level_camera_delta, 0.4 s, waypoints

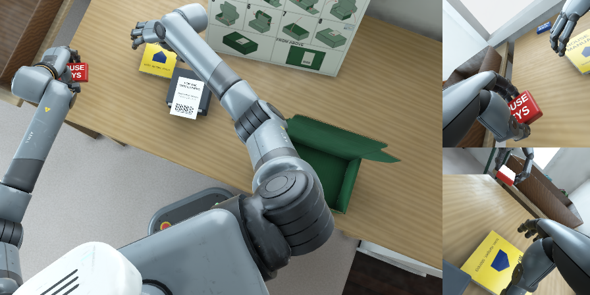R -190 1077 476, -3 100 0, -97 -3 23, 96, tips 17 -24 116, 30 117 116, 6 119 118, -19 118 114. L -423 1028 386, 0 100 0, 2 0 -100, 50, tips 17 -12 124, 26 -79 125, 6 -79 125, -15 -79 121. Base. Camera 1888, 0 99 16, 100 0 0

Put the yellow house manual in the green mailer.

R500504500500500500500t500499500i500500500m500500500r500500500 L500500500500500500485t501479497i499512499m500507499r500502499 B500500500
